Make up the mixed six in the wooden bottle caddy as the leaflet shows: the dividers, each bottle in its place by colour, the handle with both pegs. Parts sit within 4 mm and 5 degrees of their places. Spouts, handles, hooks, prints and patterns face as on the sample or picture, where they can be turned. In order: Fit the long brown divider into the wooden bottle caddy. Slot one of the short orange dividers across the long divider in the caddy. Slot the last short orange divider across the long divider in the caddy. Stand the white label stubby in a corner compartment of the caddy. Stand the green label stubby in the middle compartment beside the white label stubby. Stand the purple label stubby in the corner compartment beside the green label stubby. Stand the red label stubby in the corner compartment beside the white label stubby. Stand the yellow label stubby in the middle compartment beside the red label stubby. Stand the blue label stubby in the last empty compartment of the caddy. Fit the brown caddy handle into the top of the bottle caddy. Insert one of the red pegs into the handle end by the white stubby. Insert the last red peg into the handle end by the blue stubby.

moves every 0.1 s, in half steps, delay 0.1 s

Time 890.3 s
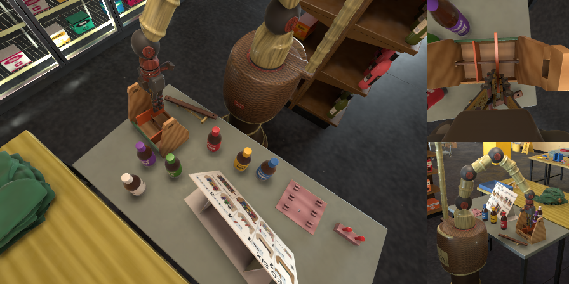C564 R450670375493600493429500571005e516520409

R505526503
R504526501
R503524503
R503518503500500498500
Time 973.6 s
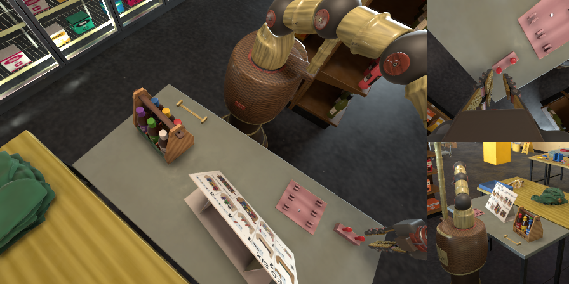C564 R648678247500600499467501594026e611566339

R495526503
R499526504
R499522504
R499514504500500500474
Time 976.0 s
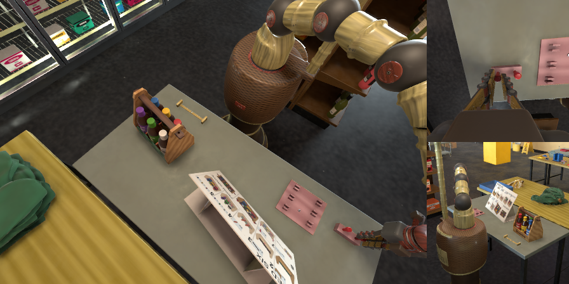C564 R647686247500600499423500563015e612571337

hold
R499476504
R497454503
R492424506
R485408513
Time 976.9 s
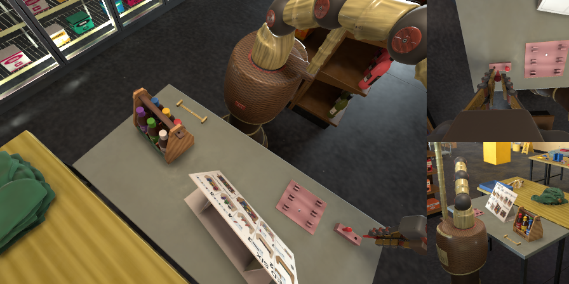C564 R642664250500600498422501563015e607553343

R416426544502502500500
R411434547
R404444550502502502500
R402450551
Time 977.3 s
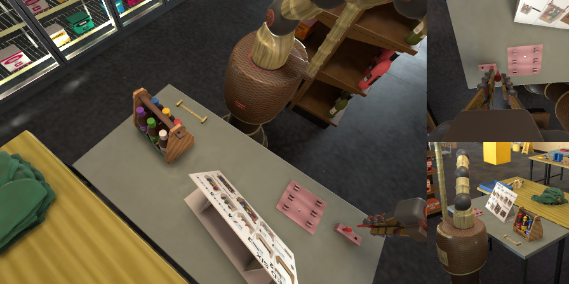C564 R628650257501600498423502564015e597536353

R400458551502502502500
R400462553502504500500
R398466552
R397468554
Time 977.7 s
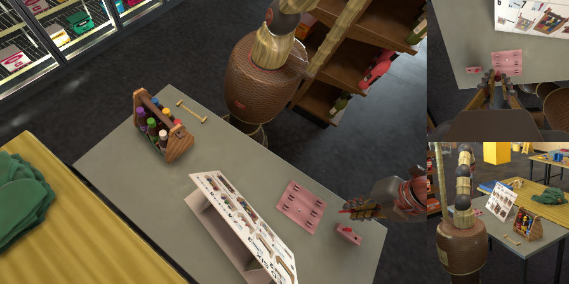C564 R606640268500600499424501565015e587523363

R395472554502502502500
R395474554
R395476554502502502500
R395478554
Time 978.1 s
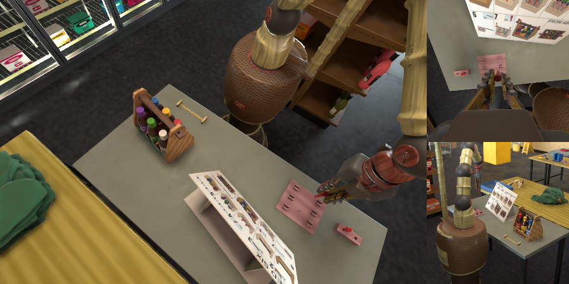C564 R586635279500600499425501566015e577515373

R395480554500502502500
R393482554
R393482554502502502500
R395482554502502500500
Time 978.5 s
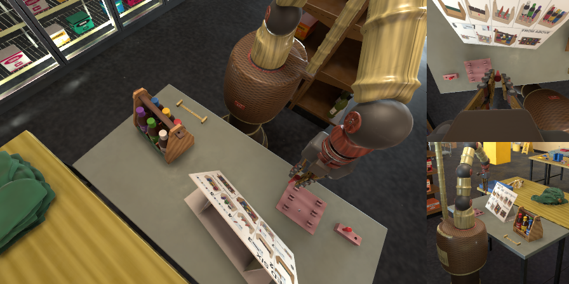C564 R565631290500600498426501567015e569509383

R395482554
R395482554500502502500
R393480554500504502500
R395482554
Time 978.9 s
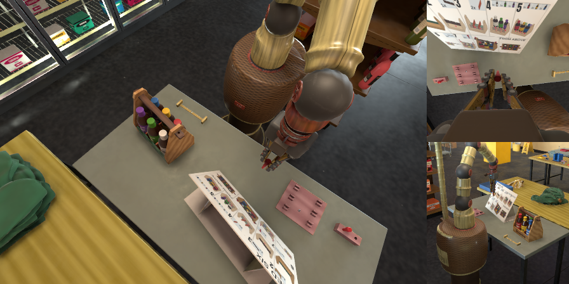C564 R544628300501600499427501568015e562505391

R393482554502502502500
R393484554502502502500
R393484554
R393484554502502502500
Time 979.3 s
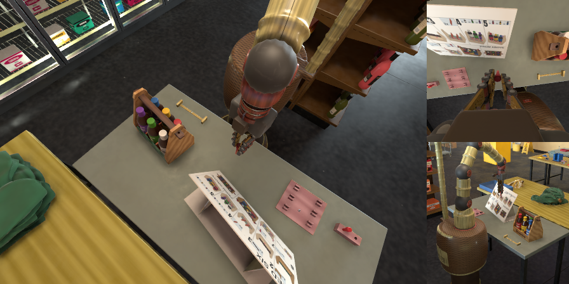C564 R523625311501600499428501569015e557503398

R393486554
R391488553500502502500
R391496553500502502500
R394502552
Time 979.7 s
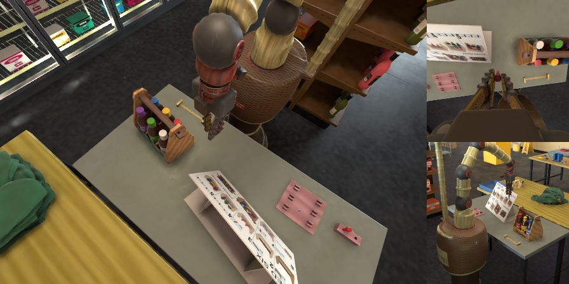C564 R502623322501600499429501570015e551503402

R403518548502502502500
R414532542
R444540528
R470536516
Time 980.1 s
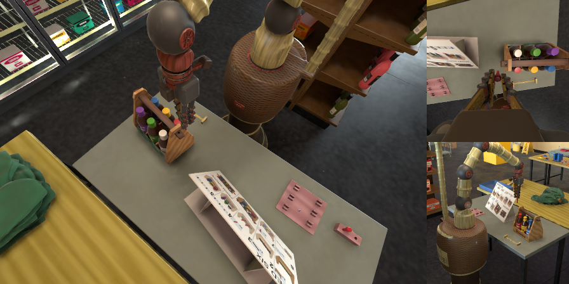C564 R483626332501600499430501571015e543505402

R492522506
hold
hold
hold
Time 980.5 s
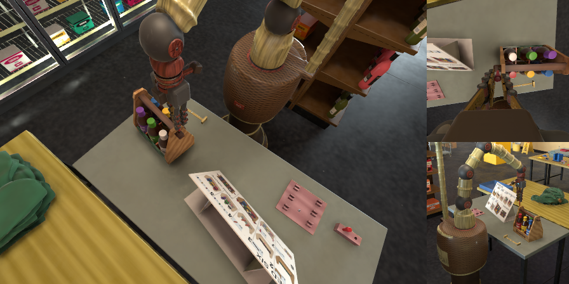C564 R479631333500600499430500571015e540507400

R500498502
hold
hold
R502498502
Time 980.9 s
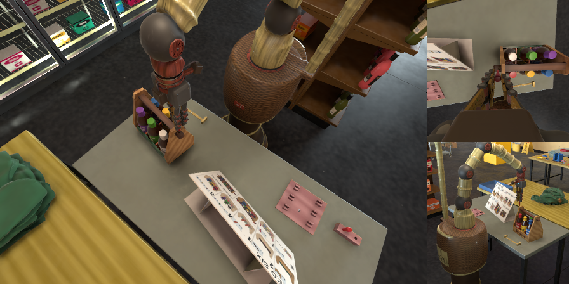C564 R479631333500600499430500571015e540507400

hold
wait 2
R495504503
R493512505
R493518505500500498500
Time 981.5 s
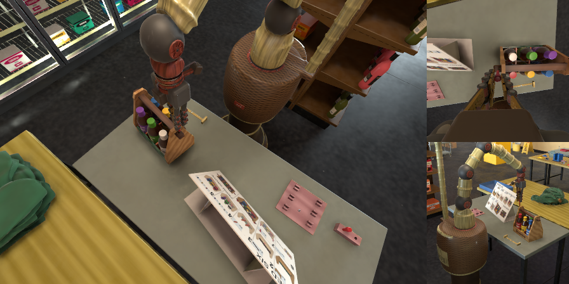C564 R478632333500600499430500571015e539507400

R495518505
R497518503
R500516502
R502508502
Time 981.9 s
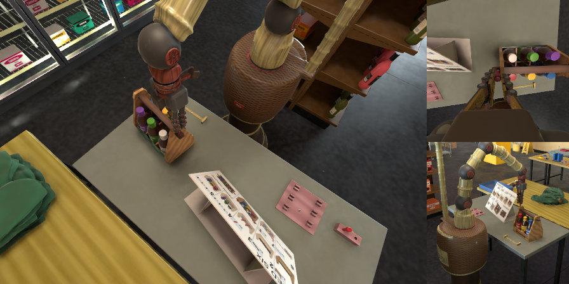C564 R477637334501600500430501571015e537508398

hold
hold
R502512502
R501520504
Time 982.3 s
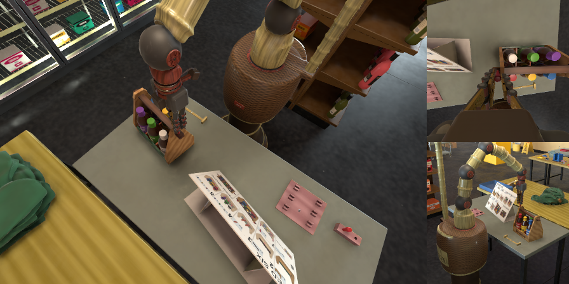C564 R477637334500600499430501571015e537509398

R503528505
R503530505
R503530505
R505528507
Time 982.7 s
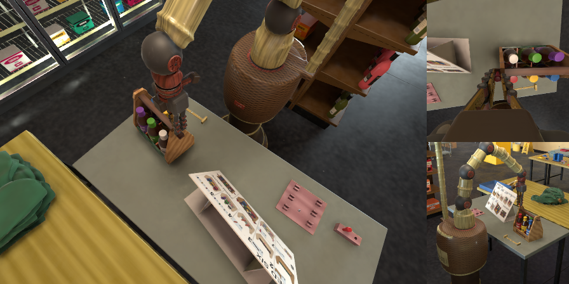C564 R477641334500600499430501571015e536510397

hold
R505514507
hold
hold
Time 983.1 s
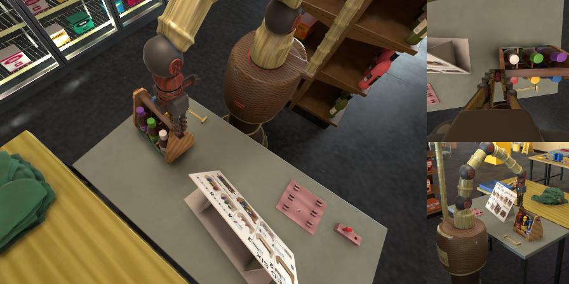C564 R477643334500600499430501571015e535511396

R503504505
R501496504
hold
hold
hold
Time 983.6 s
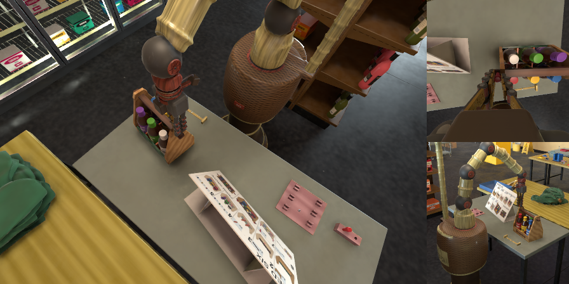C564 R477643334501600499430501571015e535511396

hold
R502498502
R502500502502500500519
R502502502
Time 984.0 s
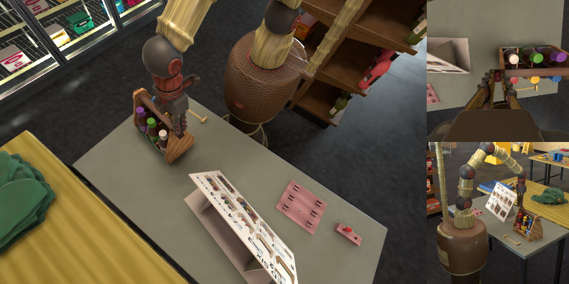C564 R477643334500600499430501571015e535510396

R502504502
hold
hold
hold
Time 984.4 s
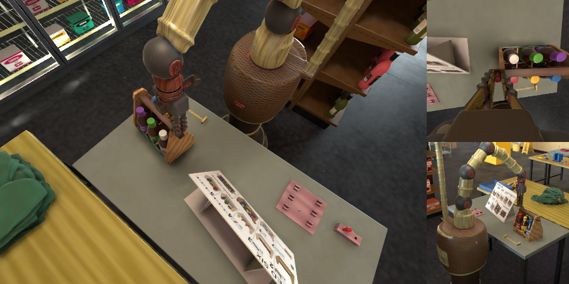C564 R477643334500600500430500571018e535511396

hold
R501502504
hold
hold
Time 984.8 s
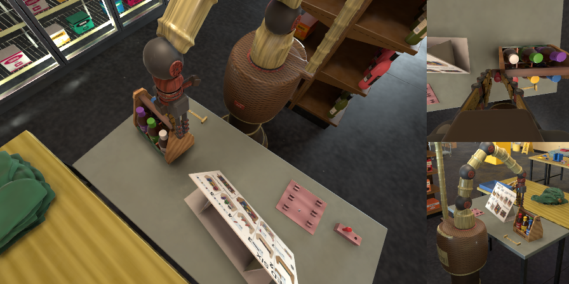C564 R477643334500600500430500571033e535511396

R503482503
R508460500500502500500
R525436489500504500500
R550430481500506500500
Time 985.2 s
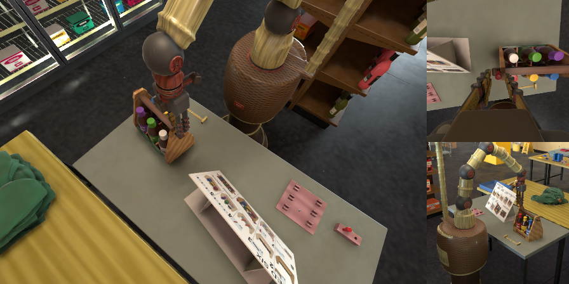C564 R478639333500600500430500572034e537510397

R577444466500506500500
R596468456500506500500
R606488450500508498500
R606500450500508498500
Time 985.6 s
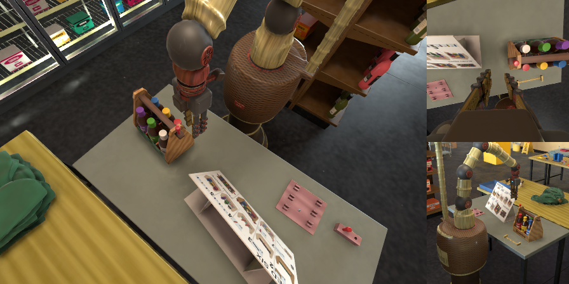C564 R494629326499600501433499575034e546505399

R605508452498508498500
R605514454498508498500
R605516454498508498500
R605520454498508498500
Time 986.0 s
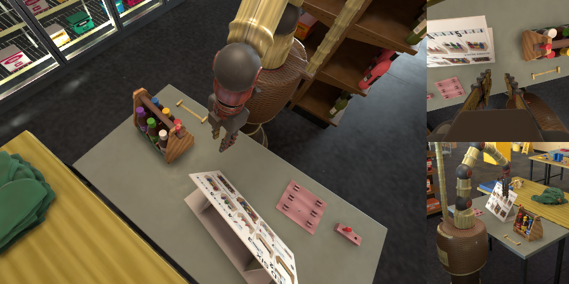C564 R515632315499600501438499578034e553505396

R605522454498508498500
R605524454498508498500
R603524454498508498500
R603524454498508498500
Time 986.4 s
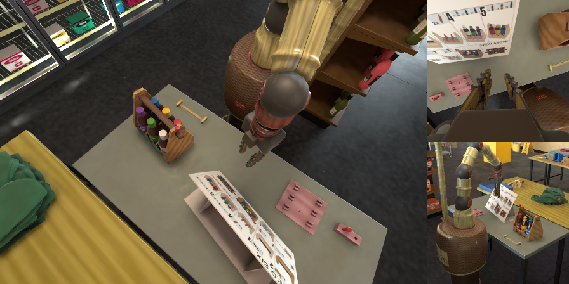C564 R536636305499600501442499582034e559507390

R603526454498508498500
R603528454498508498500
R601532455498508498500
R601532453498508498500
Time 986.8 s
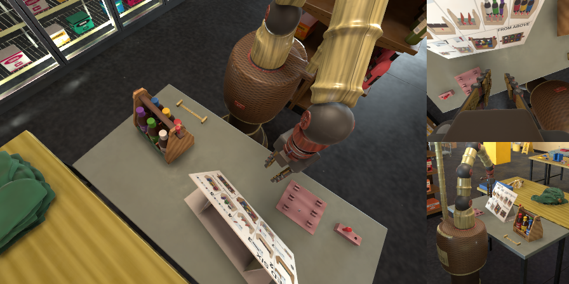C564 R557642295499600501447499585034e565511382

R601534455498508498500
R601536455498508498500
R599536455498508498500
R599536453498508498500
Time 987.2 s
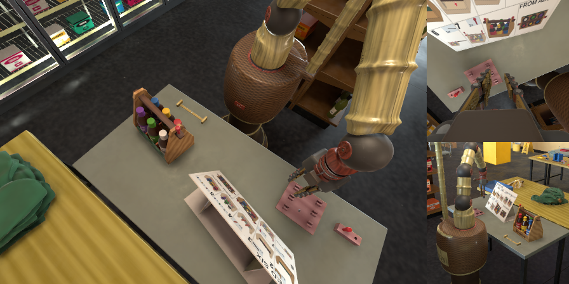C564 R577650285500600501452499588034e573517372

R599536453498508498500
R601536455498508498500
R599536455498508500500
R599538455498508500500
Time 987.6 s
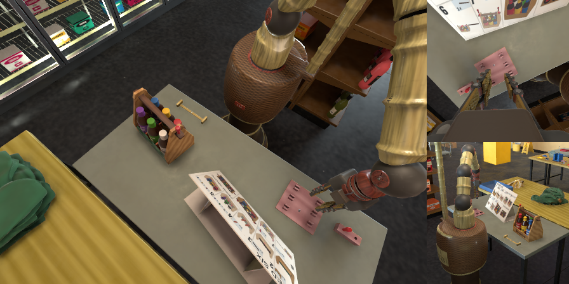C564 R598658275500600501457499590034e583526362

R599538455498508498500
R599538455498508498500
R599540455498508498500
R597540454498508498500
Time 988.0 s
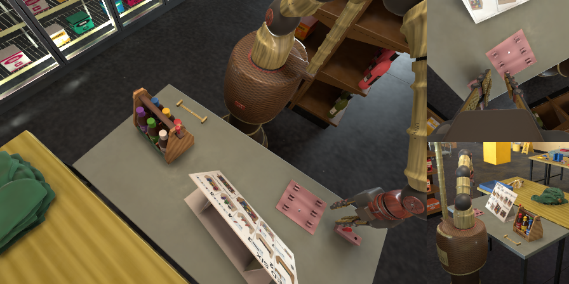C564 R618666265500600501462499592034e593537352

R592542457497508497500
R583540462496506499500
R562534473
R539524482
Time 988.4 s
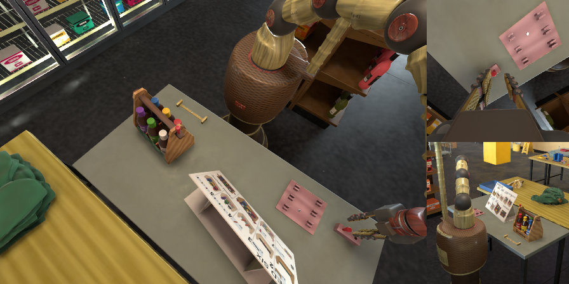C564 R636675256500600501466499594034e604552345

R516512493498500498500
hold
R498496502
hold
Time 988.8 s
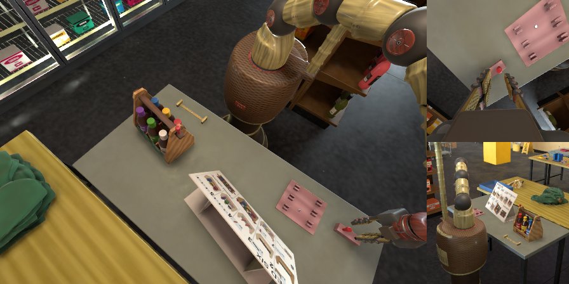C564 R639677255501600500467500594034e607557342

hold
R493508505500500502500
R487520505498500502500
R488532508
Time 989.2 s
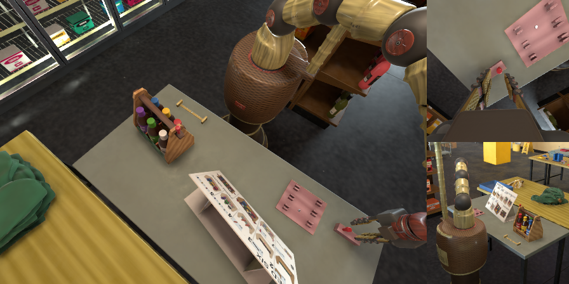C564 R639678254500600500466500594034e607557342

R495534505
R499530504
R500522502500500502466
R500510502
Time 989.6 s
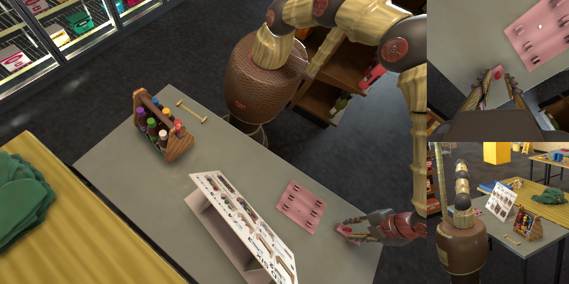C564 R637686255500600499466501594034e607561341

R499502504
R499498504
hold
hold
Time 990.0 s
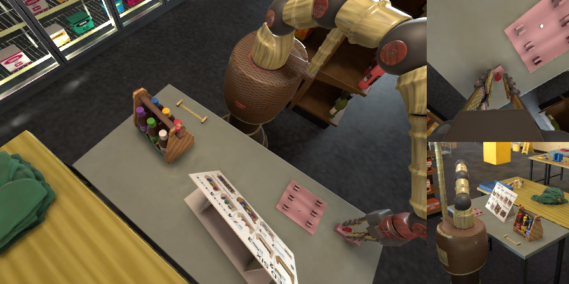C564 R637687255499600499466500594021e607562341

hold
hold
hold
R500494502498490500500
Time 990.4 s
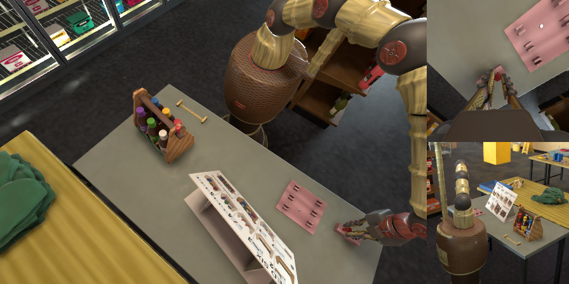C564 R637687255499600499466500594016e607562341

R500492502498478500500
R502490502500462500500
R502488502500450500500
R502488502498444500500
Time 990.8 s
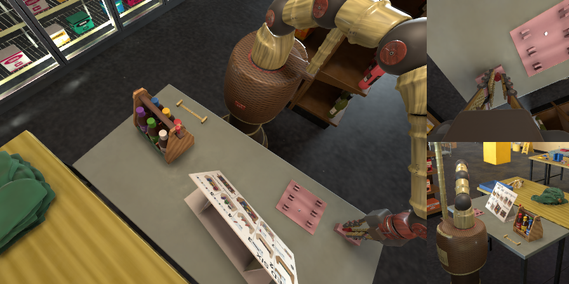C564 R637687255499600500450500587016e607562341

R502488502498446498500
R502488502498458498500
R502488502500470500500
R502488502498484500500
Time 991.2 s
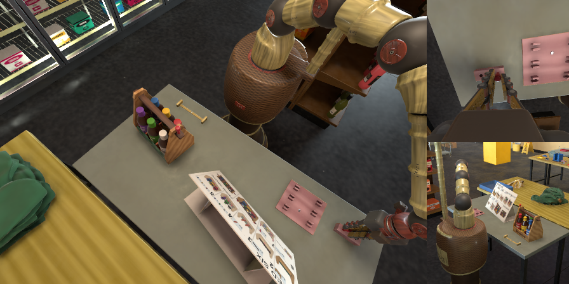C564 R637687255500600499425500566015e607561341

hold
hold
hold
R500498502
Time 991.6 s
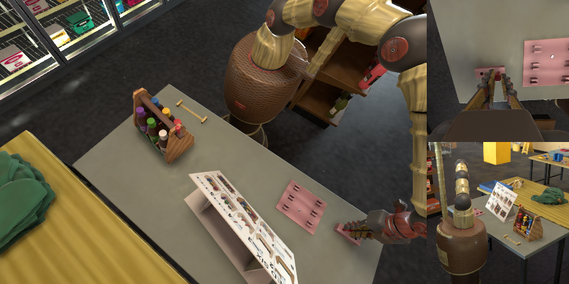C564 R637686255500600499422501562015e607561341

hold
R502496502500504500500
R502494502500514500500
R500496502500526500500
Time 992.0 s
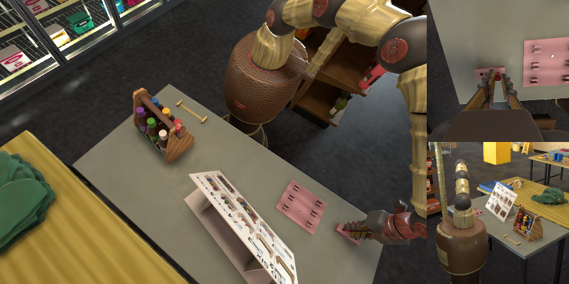C564 R637686255499600499423500564015e607561341

R500496502500540500500
R500496502500550500500
R500496502500556500500
R500496502498556500500
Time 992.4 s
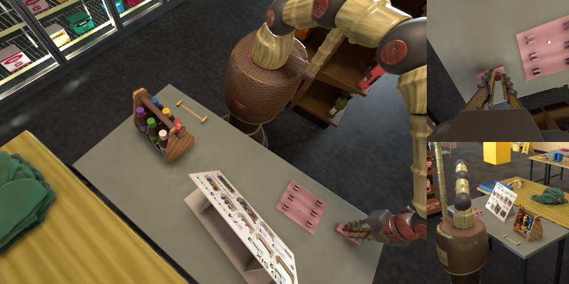C564 R637686255499600500445499583015e607562341

R500496502500552500500
R502496502500542498500
R502496502500530498500
R500496502498516500500
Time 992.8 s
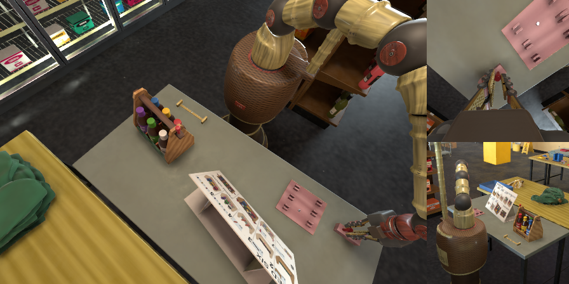C564 R637686255499600501475499597015e607562340

R500494502498506500500
hold
hold
R502496502500490500500
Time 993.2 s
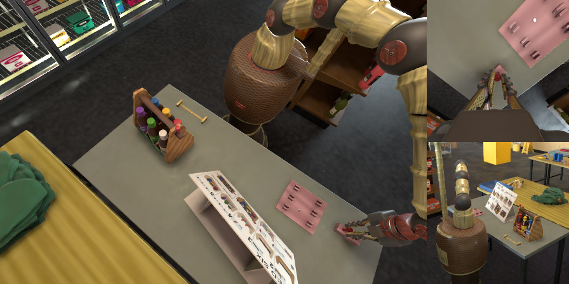C564 R637686255499600500480500598015e607562341

R502496502500480500500
R499494504498466500500
R499494504498456498500
R499494506498446500500
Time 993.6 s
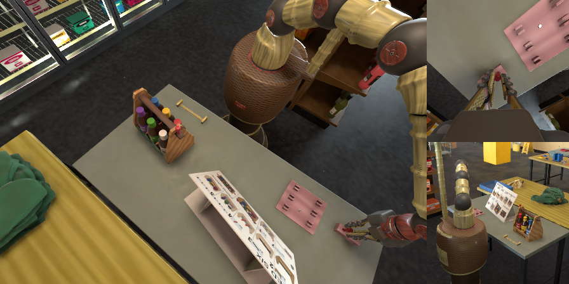C564 R637686255499600500464500593015e607562341

R499496506498444500500
R499496506498446500500
R499494506500452500500
R499494506500464500500
